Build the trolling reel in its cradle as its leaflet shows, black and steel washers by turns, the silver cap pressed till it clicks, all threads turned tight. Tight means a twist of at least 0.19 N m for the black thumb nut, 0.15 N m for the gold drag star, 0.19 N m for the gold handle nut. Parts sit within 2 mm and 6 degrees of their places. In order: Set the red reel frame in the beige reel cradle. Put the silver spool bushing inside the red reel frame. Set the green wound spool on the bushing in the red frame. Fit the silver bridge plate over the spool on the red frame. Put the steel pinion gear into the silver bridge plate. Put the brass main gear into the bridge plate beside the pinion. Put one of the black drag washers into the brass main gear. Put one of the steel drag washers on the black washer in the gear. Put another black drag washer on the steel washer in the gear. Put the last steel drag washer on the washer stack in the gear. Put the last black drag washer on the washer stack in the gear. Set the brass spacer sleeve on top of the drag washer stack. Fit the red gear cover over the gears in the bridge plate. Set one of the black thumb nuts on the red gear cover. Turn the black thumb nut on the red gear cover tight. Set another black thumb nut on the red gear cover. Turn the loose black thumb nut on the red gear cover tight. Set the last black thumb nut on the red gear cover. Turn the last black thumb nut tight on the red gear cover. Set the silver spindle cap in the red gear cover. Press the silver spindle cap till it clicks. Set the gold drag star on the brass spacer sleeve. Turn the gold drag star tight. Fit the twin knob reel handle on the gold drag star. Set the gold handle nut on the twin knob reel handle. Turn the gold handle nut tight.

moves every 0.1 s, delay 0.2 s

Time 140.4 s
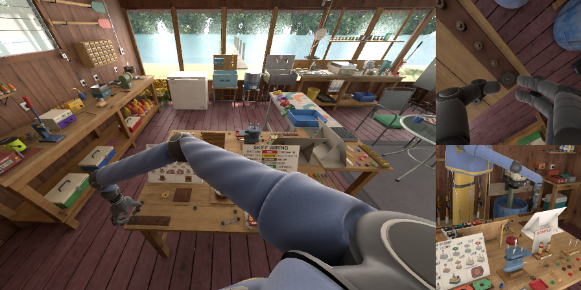C539 R370722351500600500430500429027t500474658i515524660m485524660e468591358

hold
R501505499
R501512500
R500518499
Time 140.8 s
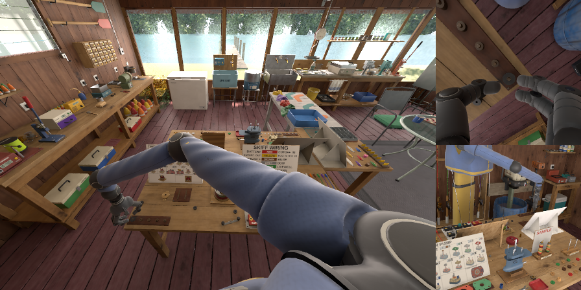C539 R370722351500600500430500429027t500474658i515524660m485524660e468592358

R499519499
R500516499
R501510499t500504500i500496500m500496500
R501504499t500505500i500495500m500495500
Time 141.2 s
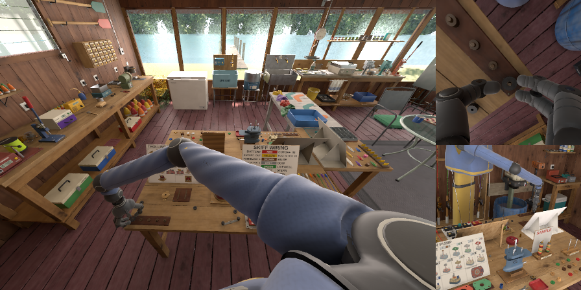C539 R370730352500600500430500429027t500474658i515524660m485524660e467596355

R500501499i500495500m500495500
R500500499t500503500i500495500m500495500
Rt500501499i500499499m500497499
hold
